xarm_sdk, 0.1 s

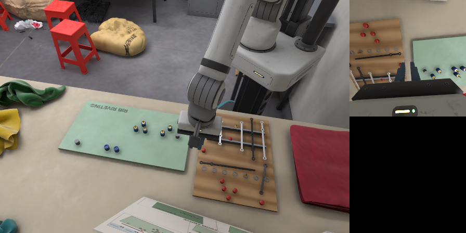R 578 184 81, 0 -1 -100, 63 -78 1, 14. Base. Camera 869 408 650, -42 -47 -77, -76 65 2
arm.set_servo_cartesian([578.4, 184.2, 80.7, 179.6, 0.1, 39.0])
arm.set_gripper_position(105)
base.move(0.0, 0.0, 0.0)

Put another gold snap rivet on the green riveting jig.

arm.set_servo_cartesian([555.1, 232.0, 81.4, 179.9, 0.0, 39.1])
base.move(-0.1, 0.0, 0.0)
